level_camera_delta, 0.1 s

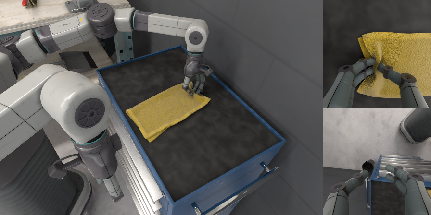R -99 473 200, 8 99 -11, -56 13 82, 38, tips 0 -28 145, 12 27 147, -12 27 147. L 145 627 659, 5 97 -22, -81 -9 -58, 2, tips 0 8 141, 12 -11 145, -12 -12 144. Camera 1605, 2 74 67, 100 -3 0

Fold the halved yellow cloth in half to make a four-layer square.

R500500500500500500501t500500500i500500500m500500500 L498502498500500500498t500492497i500509497m500508498
